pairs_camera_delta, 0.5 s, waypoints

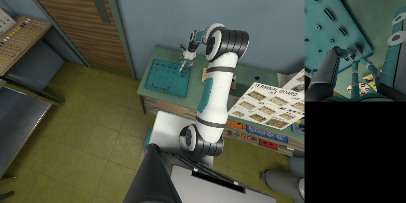R 297 -339 910, 0 36 93, 96 25 -9, 27, tips 0 -21 147, 113 -37 129, 13 17 147, -13 17 147, -112 -37 129. Base. Camera 818, 0 -36 -93

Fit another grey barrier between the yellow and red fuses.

position x=+1 y=+10 z=+48 rotation rx=-0.5 ry=+0.0 rz=+0.0 grip=-1 thumb thumb_x=+0 thumb_y=+0 thumb_z=+0 index index_x=+0 index_y=+0 index_z=+0 middle middle_x=+1 middle_y=+0 middle_z=+0 ring ring_x=+0 ring_y=+0 ring_z=+0 little little_x=+0 little_y=+0 little_z=+0 | base forward=+0 left=+0 turn_left=+0.0
